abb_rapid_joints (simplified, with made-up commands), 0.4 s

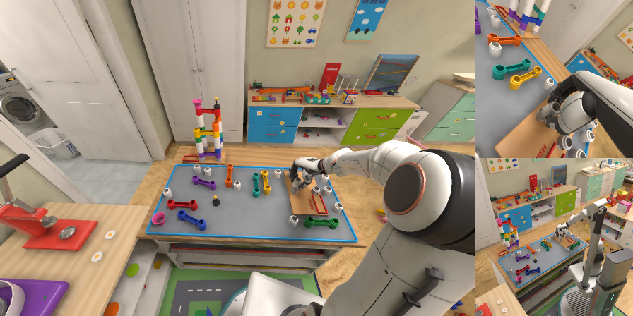R joints 4 15 116 44 35 -92, 618 63 885, 0 0 -100, 80 60 0, 29, tips 21 41 176, 34 92 178, 8 91 177, -14 61 80, -31 59 72. Torso joints 459. Base. Camera 20 183 1536, 70 24 -68, 32 -95 0
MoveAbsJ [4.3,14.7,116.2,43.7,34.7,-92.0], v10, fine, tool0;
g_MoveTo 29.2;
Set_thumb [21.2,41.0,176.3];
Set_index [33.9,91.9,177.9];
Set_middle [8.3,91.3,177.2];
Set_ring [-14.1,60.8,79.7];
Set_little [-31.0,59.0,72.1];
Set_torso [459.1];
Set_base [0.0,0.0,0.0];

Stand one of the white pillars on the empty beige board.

MoveAbsJ [4.3,16.2,116.8,47.2,33.2,-95.1], v40, fine, tool0;
g_MoveTo 14.8;
Set_thumb [22.5,52.1,173.9];
Set_index [33.0,85.5,176.1];
Set_middle [8.2,86.8,175.5];
Set_ring [-14.7,60.6,79.8];
Set_little [-30.4,59.0,72.1];
Set_base [-0.1,-0.1,0.0];
